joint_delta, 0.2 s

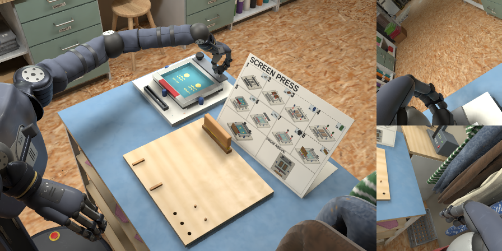R joints 121 59 -67 132 -80 105 -106, 362 -200 1199, 0 0 -100, 100 0 0, 96, tips 15 -12 123, 21 106 124, 4 106 125, -13 107 122, -28 104 102. L joints 74 66 -64 57 55 -66 41, 601 661 962, 0 0 -100, -68 -73 0, 29, tips 15 -24 124, 24 -67 125, 6 -68 125, -10 -43 56, -22 -42 51. Torso joints 663. Base. Camera 659 -585 1933, -10 68 -72, 99 15 0

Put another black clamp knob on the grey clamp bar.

Rt500500500 L495497501494504506499485t501487497i499507498m500506498r500500500l501501501 B500500500
